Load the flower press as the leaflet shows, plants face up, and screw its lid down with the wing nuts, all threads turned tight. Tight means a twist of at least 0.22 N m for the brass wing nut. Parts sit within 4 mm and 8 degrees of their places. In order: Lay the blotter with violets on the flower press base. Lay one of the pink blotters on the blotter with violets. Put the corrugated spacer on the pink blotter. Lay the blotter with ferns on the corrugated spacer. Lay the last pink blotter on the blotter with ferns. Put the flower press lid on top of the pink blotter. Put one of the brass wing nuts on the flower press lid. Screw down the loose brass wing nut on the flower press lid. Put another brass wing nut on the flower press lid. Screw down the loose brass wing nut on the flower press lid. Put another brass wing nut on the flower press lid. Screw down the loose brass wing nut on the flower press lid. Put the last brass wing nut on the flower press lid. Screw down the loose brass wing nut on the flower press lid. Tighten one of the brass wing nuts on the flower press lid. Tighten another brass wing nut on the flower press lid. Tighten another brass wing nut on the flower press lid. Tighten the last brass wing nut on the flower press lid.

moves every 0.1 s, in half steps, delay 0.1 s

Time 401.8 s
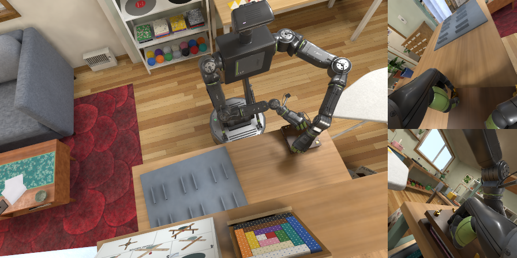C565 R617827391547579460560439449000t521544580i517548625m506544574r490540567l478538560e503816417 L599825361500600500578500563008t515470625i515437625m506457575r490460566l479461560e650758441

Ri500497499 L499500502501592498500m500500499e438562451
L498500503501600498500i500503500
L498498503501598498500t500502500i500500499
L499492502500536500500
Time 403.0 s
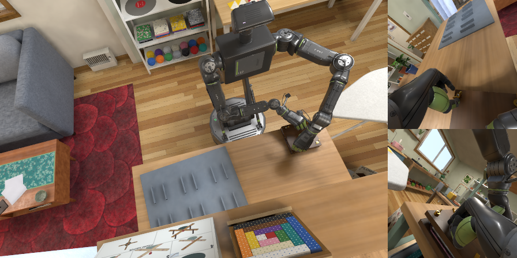C565 R617827391547579460560439449000t521544580i517549625m506544574r490540567l478538560e503816417 L599820361501600500561500579011t515472625i515435625m506457574r490460566l479461560e651749442

L498498503501444503500e488446493
L496498502502444501500
L495498501502444501500
L497498501500444500500
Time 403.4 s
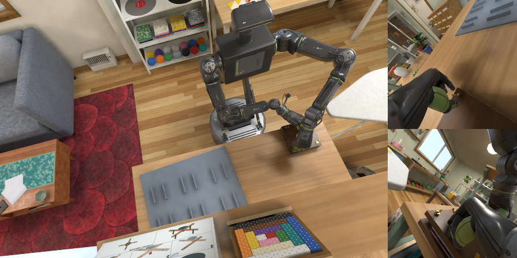C565 R617827391547579460560439449000t521544580i517548625m506544574r490540567l478538560e503816417 L599820361501600500530500596011t515472625i515435625m506457574r490460566l479461560e649741441

L498498499500440500500
L498498499500422500500e476508473
L498498499499404502500
L498498499499392502500e441504446
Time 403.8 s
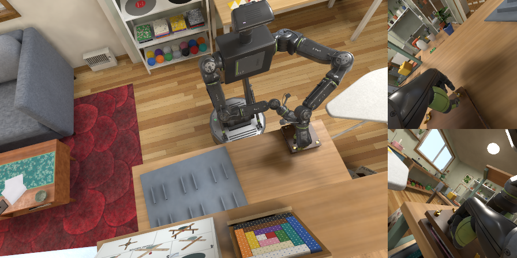C565 R617827391547579460560439449000t521544580i517548625m506544574r490540567l478538560e503816417 L599820361500600500469500595011t515472625i515435625m506457574r490460566l479461560e644743435

L498498499500384500500
L498498499501380498500e414514437
Ri501494498 L499500502502378501500
L499500502502378501500
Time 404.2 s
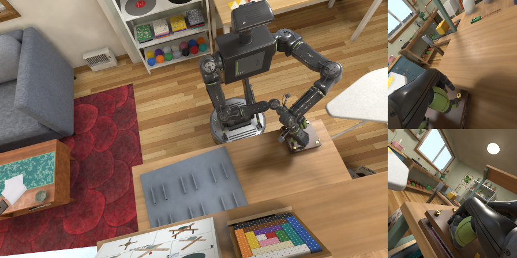C565 R617827391547579461560439449000t521544580i517548625m506544574r490540567l478538560e503816417 L599820360500600499407500537011t515472625i515435625m506457574r490460566l479461560e627746422

L499500502502382501500e416540458
L498500503502420501500
L498498503500466500500
L501498503
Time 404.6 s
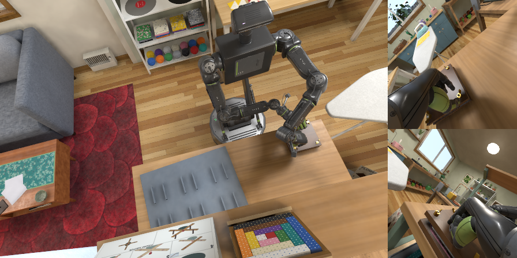C565 R617827391547579461560439449000t521544580i517548625m506544574r490540567l478538560e503816417 L599820361500600500402500480011t515472625i515435625m506457574r490460566l479461560e616751417

hold
hold
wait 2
L498500499
hold
